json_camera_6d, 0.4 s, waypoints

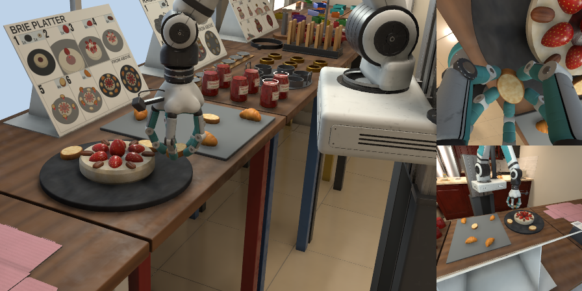R -85 4 1155, -4 91 41, 21 -39 90, 45, tips 0 -32 146, 28 -9 146, 18 24 146, -18 24 146, -21 -7 145. Camera 1413, 4 -92 -40
{"arm": {"position": [-0.085, 0.004, 1.155], "rotation": [-0.978, -0.120, 0.172, 0.206, -0.390, 0.897], "gripper": 0.045, "thumb": [0.000, -0.032, 0.146], "index": [0.028, -0.009, 0.146], "middle": [0.018, 0.024, 0.146], "ring": [-0.018, 0.024, 0.146], "little": [-0.021, -0.007, 0.145]}}

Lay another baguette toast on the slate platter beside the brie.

{"arm": {"position": [-0.102, 0.027, 1.126], "rotation": [-0.988, -0.098, 0.116, 0.145, -0.389, 0.910], "gripper": 0.030, "thumb": [0.000, -0.031, 0.146], "index": [0.025, -0.008, 0.144], "middle": [0.015, 0.021, 0.145], "ring": [-0.015, 0.022, 0.145], "little": [-0.020, -0.006, 0.145]}}
